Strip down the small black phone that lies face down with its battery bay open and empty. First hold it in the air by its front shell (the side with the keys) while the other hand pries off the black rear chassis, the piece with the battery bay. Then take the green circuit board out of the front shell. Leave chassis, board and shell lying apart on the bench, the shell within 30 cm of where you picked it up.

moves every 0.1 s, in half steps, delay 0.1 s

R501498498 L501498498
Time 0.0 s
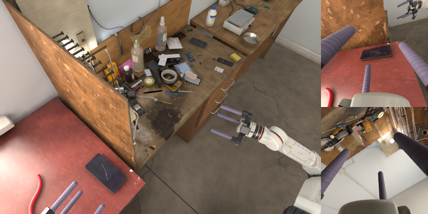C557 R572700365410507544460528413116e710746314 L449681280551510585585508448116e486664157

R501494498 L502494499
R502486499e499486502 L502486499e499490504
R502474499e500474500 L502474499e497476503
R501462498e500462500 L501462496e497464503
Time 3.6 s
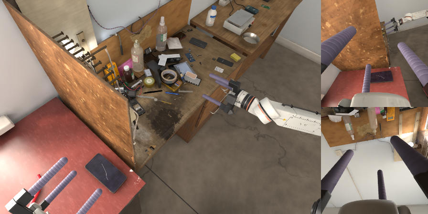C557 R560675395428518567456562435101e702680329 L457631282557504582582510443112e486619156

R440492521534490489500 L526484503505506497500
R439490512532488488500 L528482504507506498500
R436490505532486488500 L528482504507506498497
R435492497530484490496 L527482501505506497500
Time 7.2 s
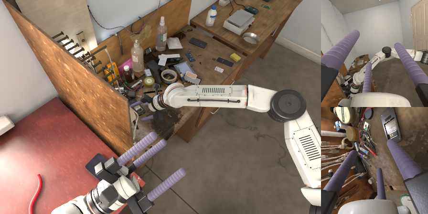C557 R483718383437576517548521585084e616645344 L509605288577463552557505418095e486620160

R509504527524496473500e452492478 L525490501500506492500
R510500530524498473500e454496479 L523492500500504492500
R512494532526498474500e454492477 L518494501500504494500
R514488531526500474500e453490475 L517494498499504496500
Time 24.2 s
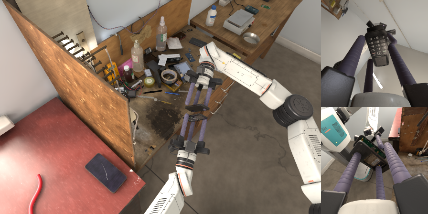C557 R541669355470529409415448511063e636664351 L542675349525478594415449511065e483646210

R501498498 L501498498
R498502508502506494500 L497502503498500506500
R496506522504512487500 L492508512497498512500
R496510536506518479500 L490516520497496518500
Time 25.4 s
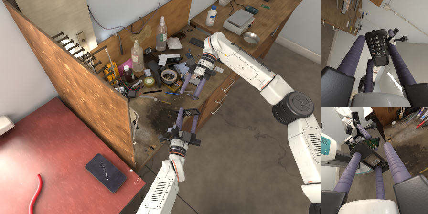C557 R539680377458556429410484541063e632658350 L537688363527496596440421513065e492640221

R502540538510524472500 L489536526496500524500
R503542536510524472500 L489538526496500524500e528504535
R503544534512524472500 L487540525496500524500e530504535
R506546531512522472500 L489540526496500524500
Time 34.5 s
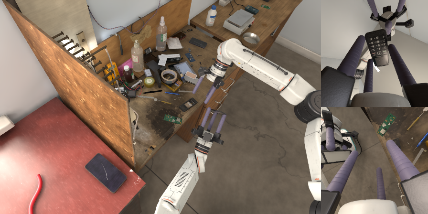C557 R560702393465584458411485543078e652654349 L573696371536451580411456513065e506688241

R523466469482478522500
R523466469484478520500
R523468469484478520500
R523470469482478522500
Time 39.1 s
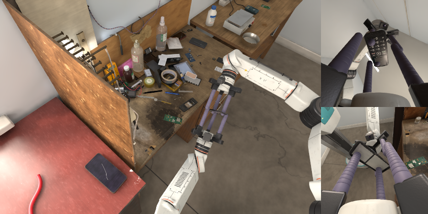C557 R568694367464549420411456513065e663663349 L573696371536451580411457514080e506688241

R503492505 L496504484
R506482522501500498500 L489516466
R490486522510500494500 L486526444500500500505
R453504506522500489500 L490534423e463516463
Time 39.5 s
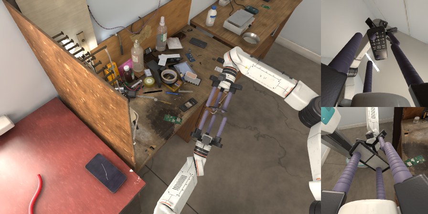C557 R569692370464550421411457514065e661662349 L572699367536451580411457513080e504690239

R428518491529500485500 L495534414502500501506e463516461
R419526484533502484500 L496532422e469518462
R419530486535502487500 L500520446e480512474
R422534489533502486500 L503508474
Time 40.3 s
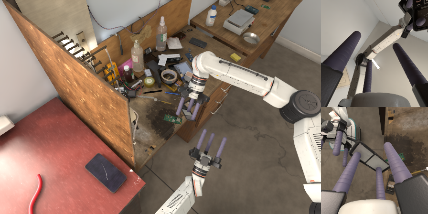C557 R536706367479585452403476499065e638655350 L571707349536451580411456513088e494694228

R422552489535502487500
R421556486535502487500
R423558487533502486500
R424560489533502486500
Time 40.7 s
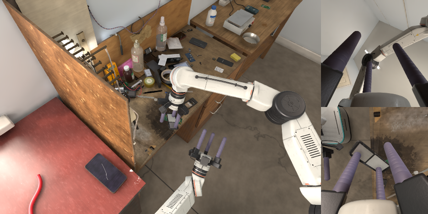C557 R519718365489596474401488495065e620653347 L571707349536451579411456513088e494694228

R426564490533502486500
R430566489530502488500e403524461
R446562491523500492500e424532467
R474558495514500495500e457534482
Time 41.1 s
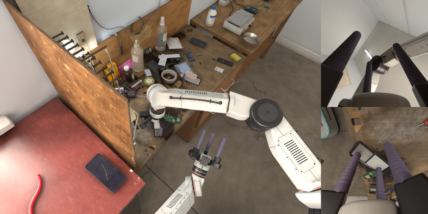C557 R503732363500600496400499495065e600655340 L570707349536451579411456513088e494694229

R495546496
R501530498
R501516498
hold
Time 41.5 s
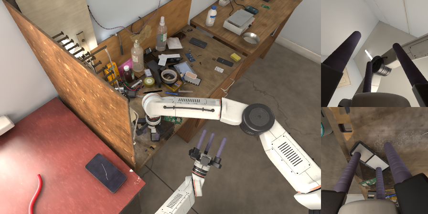C557 R501741363501600500400501495065e595660338 L571707349536451579411456513088e494693229

R501502496
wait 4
L500498500
hold
hold
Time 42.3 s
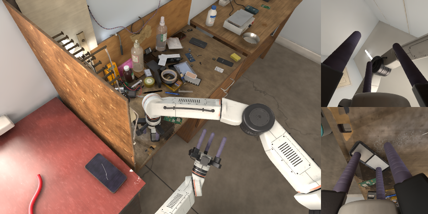C557 R501741363500600500400500495065e595660338 L570707349536451579411456513088e494693229

hold
R501502496498500499510
hold
R501502496500500500507
L499498498
R501502498498500499506
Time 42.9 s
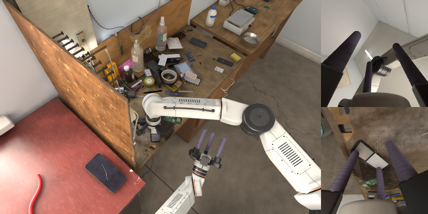C557 R501741363500600500400500495074e595660338 L571707349536451579411456513088e494694229

hold
hold
hold
R502490499
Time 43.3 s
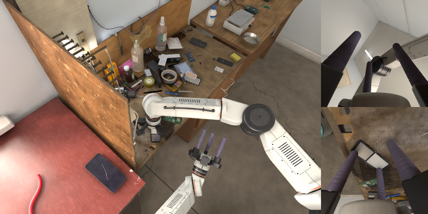C557 R501741363500600499400500495080e595660338 L570707349536451579411456513088e494694229

R502468499
R504442495503498503500
R512426485508500510503
R522426479512500516507e565454522
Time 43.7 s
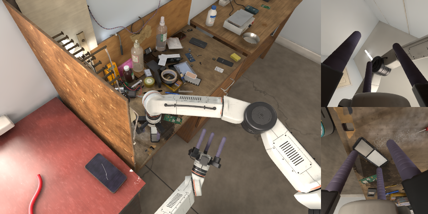C557 R501735363499600500400499495080e596656338 L570707349536451580411457513088e494694229

R525434478516500519500e573462522
R525440476515500521500e573468520
R526440474516500523500
R528440473516500523500
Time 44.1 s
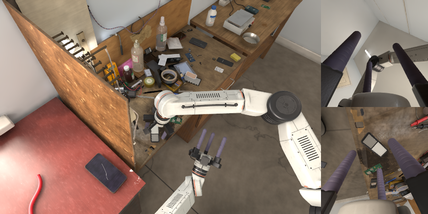C557 R506720359485598511401486494087e613646343 L570707349536451579411456513088e494694229

R526444474515500521500
R518456480510500515503
R508478488504500507500
R502494494
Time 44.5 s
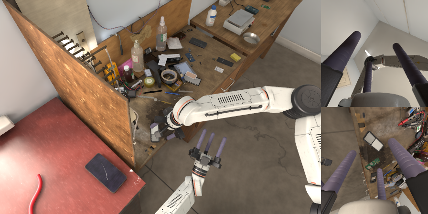C557 R512709354470593522405471492089e629640345 L571707349536451579411456513088e494693229

hold
hold
hold
hold
hold
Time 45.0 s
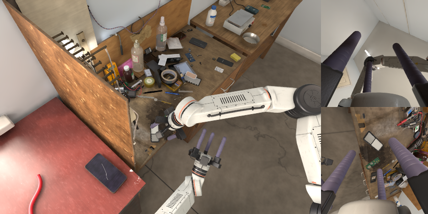C557 R512708353469592522405470492090e629639345 L570707349536451579411456513088e494694229

hold
R501498498
R500498500
hold
R500498500
hold
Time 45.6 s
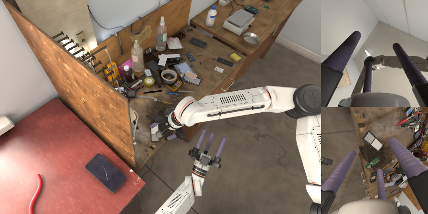C557 R512708354469593522405470492090e629639345 L570707349536451579411456513088e494694229

hold
hold
hold
hold
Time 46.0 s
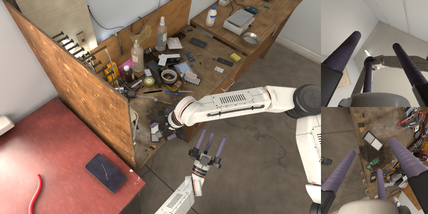C557 R512708354469593522405470492090e629639345 L570707349536451579411456513088e494694229

hold
hold
hold
hold
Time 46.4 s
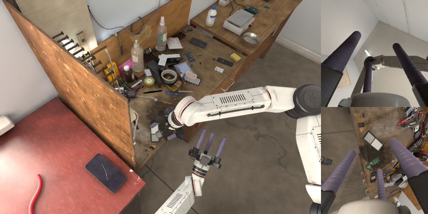C557 R512708354469593522405470492090e629639345 L570707349536451579411456513088e494694229

done
